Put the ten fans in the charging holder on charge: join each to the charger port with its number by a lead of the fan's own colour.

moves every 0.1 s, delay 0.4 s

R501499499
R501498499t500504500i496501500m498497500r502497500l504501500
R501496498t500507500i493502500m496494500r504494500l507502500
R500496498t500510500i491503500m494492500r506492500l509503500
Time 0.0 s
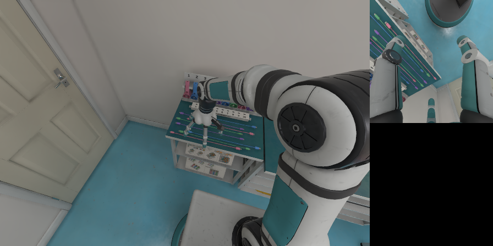C553 R525658360500600500404500528158t500410647i585472647m553573647r447573647l415472647e547537279 E516553

Rt500510500i491503500m494492500r506492500l509503500
R501498499t500509500i490503500m494492500r506492500l510503500
Rt500506500i490504500m494492500r506492500l510504500
R501499499t500505500i490504500m494491500r506491500l510504500
Rt500505500i490503500m494491500r506491500l510503500
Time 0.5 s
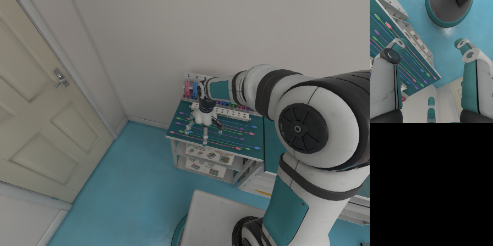C553 R525657360500600500404500528149t500417647i578474647m548567647r452567647l422474647e547537278 E516553

Rt500506500i490503500m494491500r506491500l510503500
R501499498t500507500i489503500m493491500r507491500l511503500
R501498497t500508500i489503500m493491500r507491500l511503500
Rt500509500i489504500m493491500r507491500l511504500
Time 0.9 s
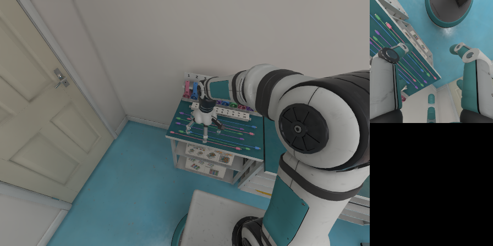C553 R525657360500600500404500528126t500427647i566479647m541557647r459557647l434479647e547537278 E516553

Rt500509500i489504500m493491500r507491500l511504500
Rt500509500i489504500m493491500r507491500l511504500
Rt500509500i489504500m493490500r507490500l511504500
Rt500509500i489504500m493490500r507490500l511504500
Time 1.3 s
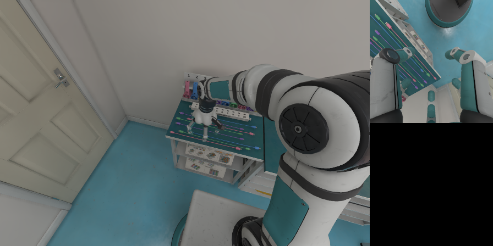C553 R525657359500600500404500528102t500436647i554482647m533546647r467546647l446482647e547537278 E516553

Rt500510500i489504500m493490500r507490500l511504500
R501494499t500511499i489503499m493490499r507490499l511503499e500495501
R501486499t500511499i488503499m493490499r507490499l512503499e500487501
R501479499t500511500i488503500m493490500r507490500l512503500e500481500
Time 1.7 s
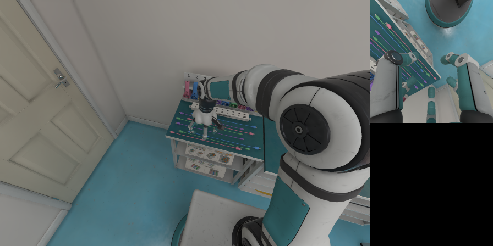C553 R525656359500600500404500528077t500447647i541487647m525535647r475535647l459487647e547537278 E516553

R501475498t500511500i489504500m493491500r507491500l511504500e500479498
R501475498t500511500i489504500m493490500r507490500l511504500e500479498
R501477499t500511500i494502500m496495500r504495500l506502500e500480500
R501482499t500511500i494502499m496495499r504495499l506502499e499481502
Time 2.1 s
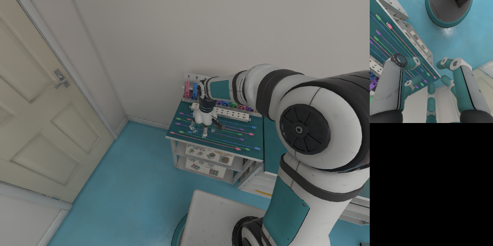C553 R525656359500600500404500528049t500460646i528491647m517523647r483523647l472491647e547536278 E516553

R500491499t500511500i495502499m497496499r503496499l505502499e499486504
Rt500509500i498501500m499499500r501499500l502501500
Rt500504497i492503496m495493496r505493496l508503496
Rt500501500i499500500m500499500r500499500l501500500
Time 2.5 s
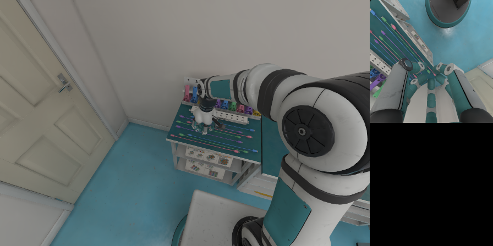C553 R525655359500600500404500528023t500474647i516495647m510513647r490513647l484495647e548536277 E516553

Rt500503500
Rt500505498i493503496m495494496r505494496l507503496
Rt500500501i500501500m499500500r501500500l500501500
Rt500500501 B500502500
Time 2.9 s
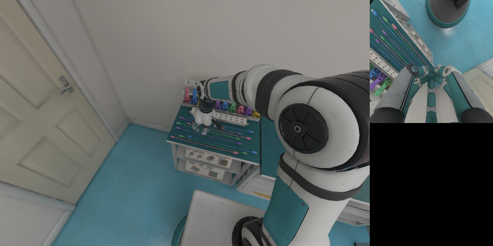C553 R525657359500600500404500528010t500485646i512496646m507510646r493510646l488496646e547537278 E516553

Rt500502499i497501498m498497498r502497498l503501498 B502507500
Rt500501500i501500500m501500500r499500500l499500500 B503514500
Rt500501500m501500500r499500500 B504520500
Ri501500501m500500501r500500501l499500501 B505526500
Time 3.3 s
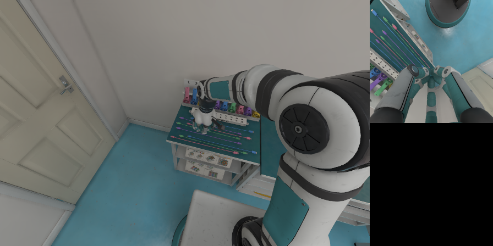C553 R525657359500600500404500528007t500487646i510496646m506509646r494509646l490496646e547537278 E516553

R500499499 B507531500
B508537500
B509542500
B510546500
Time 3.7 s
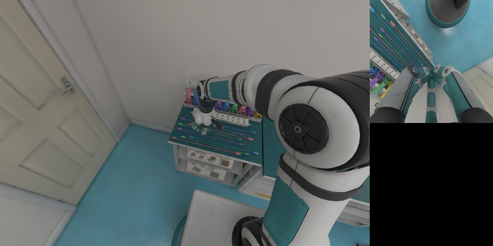C553 R524657360500600500404500528009t500486647i512496646m508510646r492510646l488496646e546537278 E516553

Rm500500499r500500499 B511551500
B512555500
B513559499
B513562499
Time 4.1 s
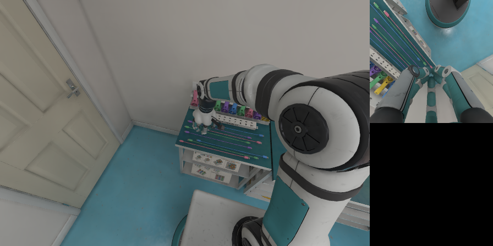C553 R524657360500600500404500528009t500487647i512496647m508510648r492510648l488496647e547537278 E516553

B514565500
B514567500
B515569500
B515570500
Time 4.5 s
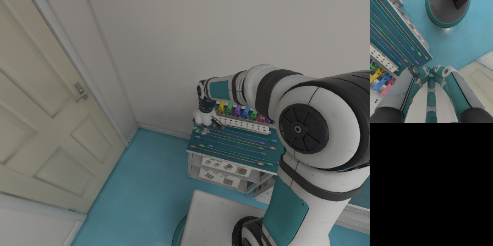C553 R524657360500600500404500528010t500487647i512496647m508510647r492510647l488496647e547537278 E516553

B515570500
B515570500
B515570500
B515570500
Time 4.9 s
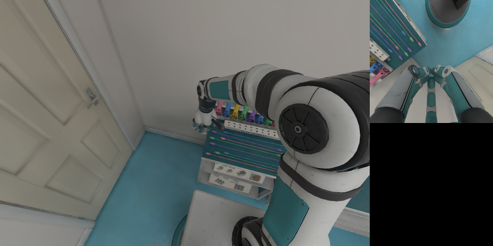C553 R524657359500600500404500528010t500487647i512496647m508510647r492510647l488496647e547537278 E516553

B515568500
B514566499
B513563499
B513560500
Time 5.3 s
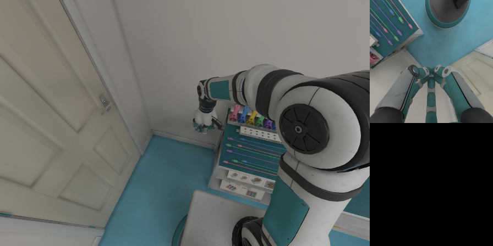C553 R525657359500600500404500528010t500487647i512496647m508510647r492510647l488496647e547537278 E516553

B512557500
B511553500
B510549500
B510544500
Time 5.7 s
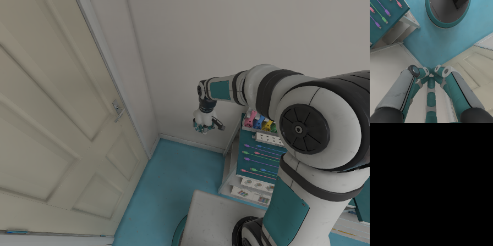C553 R525657359500600500404500528010t500487647i512496647m508510647r492510647l488496647e548536277 E516553

B509539500
B507534500
B506528500
B505522500
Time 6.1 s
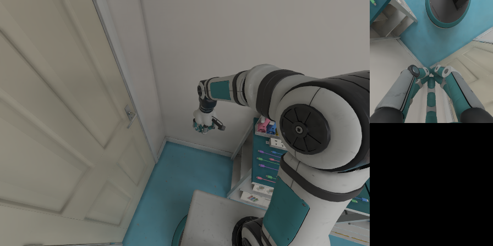C553 R525657359500600500404500528010t500487647i512496647m508510647r492510647l488496647e548536277 E516553

B503516500
B502510500
B501505500
B504503500
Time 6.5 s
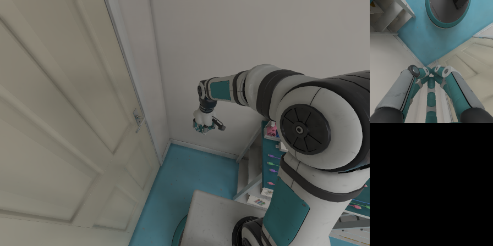C553 R525657359500600500404500528010t500487647i512496647m508510647r492510647l488496647e548536277 E516553

B510504500
B518508500
B525512500
B532515500
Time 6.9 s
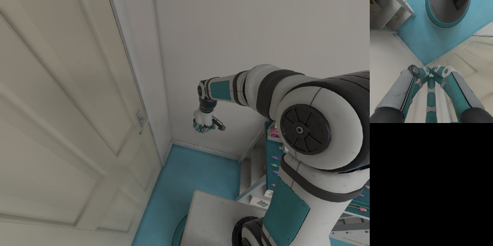C553 R525657359500600500404500528010t500487647i512496647m508510647r492510647l488496647e548536277 E516553

B537517500
B542519500
B546521500
B549523500
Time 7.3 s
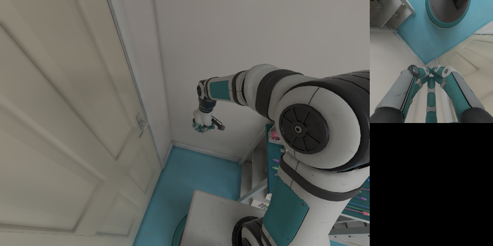C553 R524656360500600500404500528010t500487647i512496647m508510647r492510647l488496647e547537279 E516553

B551524500
B552524500
B551523501
B549523501
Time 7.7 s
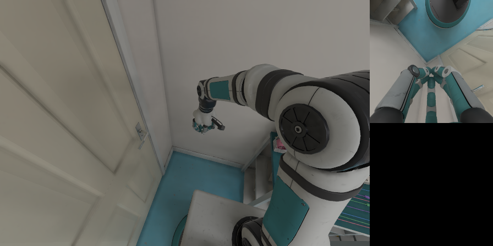C553 R524657360500600500404500528010t500487647i512496647m508510647r492510647l488496647e547537278 E516553

B546522500
B542519500
B537517500
B531515500
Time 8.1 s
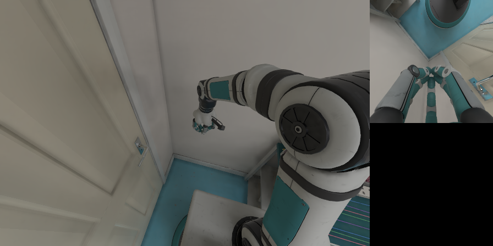C553 R525657359500600500404500528010t500487647i512496647m508510647r492510647l488496647e547537278 E516553

B525512500
B518508500
B510504500
hold
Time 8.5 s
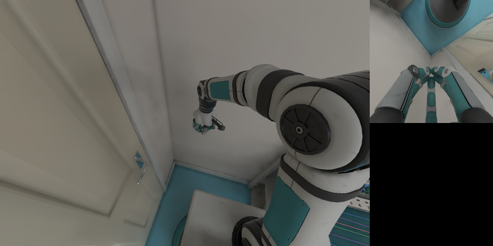C553 R525657359500600500404500528010t500487647i512496647m508510647r492510647l488496647e548536277 E516553

hold
hold
hold
hold
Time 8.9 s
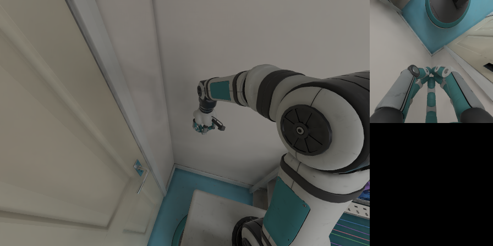C553 R525657358500600500404500528010t500487647i512496647m508510647r492510647l488496647e548536276 E516553

hold
hold
hold
E496500
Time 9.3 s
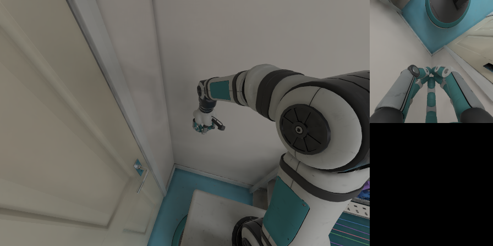C553 R525657359500600500404500528010t500487647i512496647m508510647r492510647l488496647e547537278 E516553

E479499
E451498
E419497
E390496
E367495
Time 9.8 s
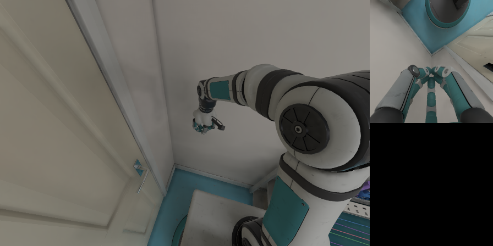C553 R524657359500600500404500528010t500487647i512496647m508510647r492510647l488496647e547537278 E516553

E352494
E347494
E352495
E368495
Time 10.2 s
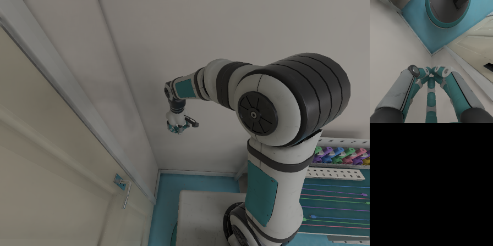C552 R486657360500600500400500499010t500487647i512496647m508510647r492510647l488496647e532537289 E499552

E392496
E424497
E457498
hold
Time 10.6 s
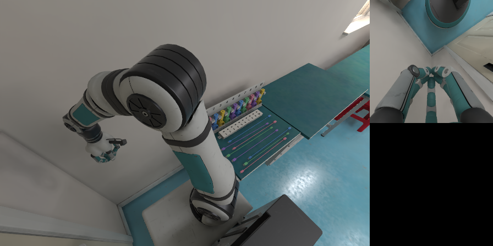C551 R411657324500600500421500438010t500487647i512496647m508510647r492510647l488496647e491537295 E462551

hold
hold
hold
hold
